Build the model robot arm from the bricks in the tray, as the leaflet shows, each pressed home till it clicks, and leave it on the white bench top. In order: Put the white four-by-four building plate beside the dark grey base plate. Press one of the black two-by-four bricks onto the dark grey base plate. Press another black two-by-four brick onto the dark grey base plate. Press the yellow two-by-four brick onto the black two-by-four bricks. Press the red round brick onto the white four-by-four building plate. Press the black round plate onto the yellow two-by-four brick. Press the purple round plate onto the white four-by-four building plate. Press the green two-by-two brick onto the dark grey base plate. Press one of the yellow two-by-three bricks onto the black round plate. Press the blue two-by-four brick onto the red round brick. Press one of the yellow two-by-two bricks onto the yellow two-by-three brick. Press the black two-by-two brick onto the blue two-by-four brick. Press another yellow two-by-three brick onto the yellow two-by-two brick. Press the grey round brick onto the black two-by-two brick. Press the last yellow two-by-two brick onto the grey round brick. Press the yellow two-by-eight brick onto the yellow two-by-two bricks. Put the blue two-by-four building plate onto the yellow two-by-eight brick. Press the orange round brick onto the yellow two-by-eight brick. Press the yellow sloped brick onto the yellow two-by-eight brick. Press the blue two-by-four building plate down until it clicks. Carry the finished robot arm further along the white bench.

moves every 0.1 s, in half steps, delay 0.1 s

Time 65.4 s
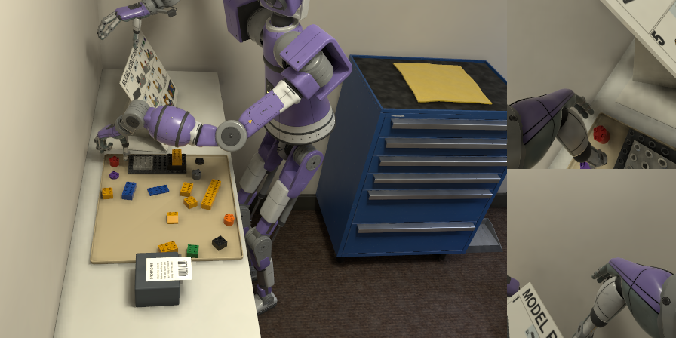C538 R410698654465592482418461458096t515488623i521606624m504606625r487607622e473649743 L413771598500600500592500460071t515497624i524410625m507410626r490460566e507727575

L500502500498484501500t500487500i500513500m500512500
L502502499500484500500t500488500i500512500m500512500
L501504502500484500500t500496500i500502500m500502499
L501502502500484500500t501485498i499506499m500507498r500500498
L501502502500484500500t500499500i500502500m500502500r500499500
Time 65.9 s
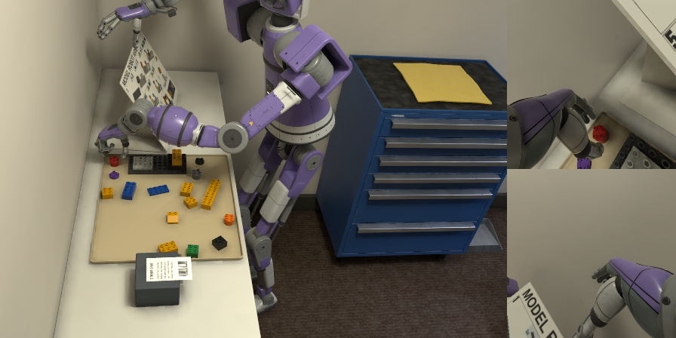C538 R410698654465592482418461458096t515488623i521606624m504606625r487607622e473649743 L414772599500600500597500474046t515483624i524423625m506422625r490460566e509730576

L500506500500484500500t500495500i500505500m500504500r500500499
L500520500t501487497i500509499m500509498r500500498
L500532500t500503500i500499500m500500501r500500501
L502530499m500498501r500500501
L502518499
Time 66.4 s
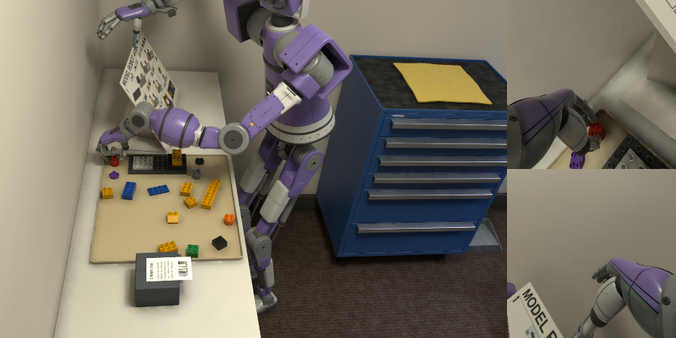C538 R410698654465592482418461458096t515488623i521606624m504606625r487607622e473649743 L414776599500600500598500483029t516473623i523429625m506429625r490460565e510732578

L500508500
Lt500501501
L500500500
hold
Lt500497500i500502500m500503500
Lt500494500i500504500m500505500
Lm500505500
